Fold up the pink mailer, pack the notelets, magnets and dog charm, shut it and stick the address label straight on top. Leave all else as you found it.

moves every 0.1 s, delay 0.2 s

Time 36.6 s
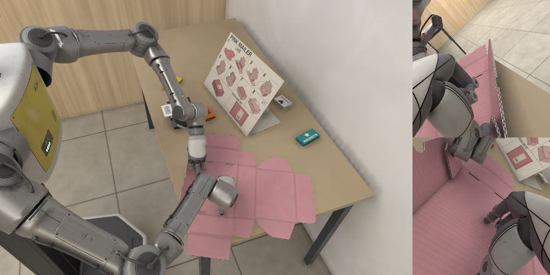C549 R515768406501600501515499599073t509490633i516611634m507547580r489543572e460698314 L490758429502599483491517598011t515481622i522455569m507453580r489457572e439668518

Rt502516504 L530496517500493500500
L527497524500491500500e499498502
L520500532500489500500e494497508
L515502538501487500500e490493513
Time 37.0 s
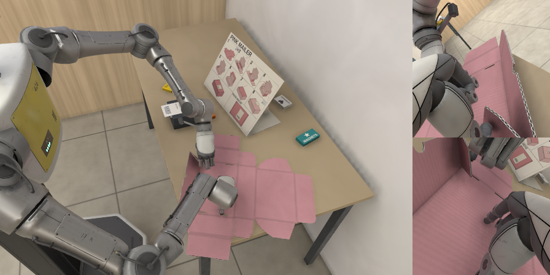C549 R515768406501600501515499599073t509490633i516611634m507547580r489543572e460698314 L499757434503599483484517597010t515480622i522455569m507453580r489457572e439669517

L513503540503485501500
L514504541507483503500
L516506543510481505500
L517507544511480506500e510476499
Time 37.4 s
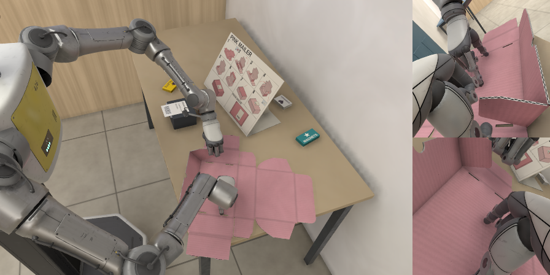C549 R515768406502600501515499599073t509490633i516611634m507547580r489543572e460698314 L507757450505599486466515593010t515480622i522455569m507453580r489457572e436666522

L518508543510480506500e510481496
L519511542509480505500e509491494
L520515540507480504500e508502492
L519516535505481504500e506509491
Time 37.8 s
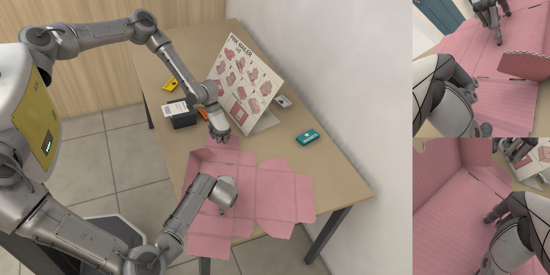C549 R515768406501600501515499599073t509490633i516611634m507547580r489543572e460698314 L514760469498600500440498580010t515480622i522455569m507453580r489457572e439657522

L516514529504484503500e505509491
Rt502515503 L510509518503490501500e505506493
L504504506
hold
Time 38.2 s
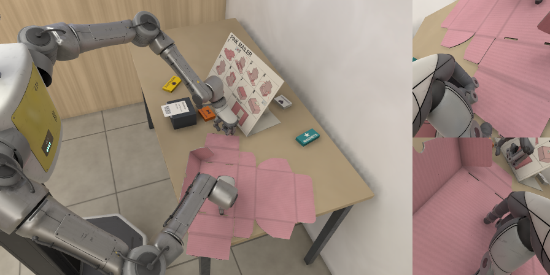C549 R515768406501600501515499599073t509490633i516611634m507547580r489543572e460698314 L521766485490599506421489560010t515480622i522455569m507453580r489457572e441659519

hold
L500501499
hold
Rt502516504
